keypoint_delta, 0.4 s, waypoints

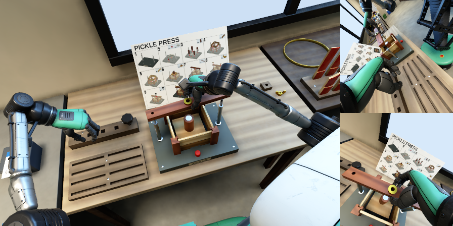R 18 573 460, -24 97 -6, -24 0 97, 31, tips 14 23 125, 24 68 126, 7 69 125, -10 42 56, -22 41 51. L -337 600 349, 0 100 0, -98 0 -22, 19, tips 15 -30 125, 24 -64 125, 7 -64 125, -9 -40 66, -22 -39 59. Base. Camera 796, -8 81 58, 100 10 0

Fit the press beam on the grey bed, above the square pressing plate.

R501511501495499513502499485t504519495i499490498m499493498r500501499l501499501 L501500500505499501496499499t500500499i500500500m500500500r500500499l500500500 B501500500
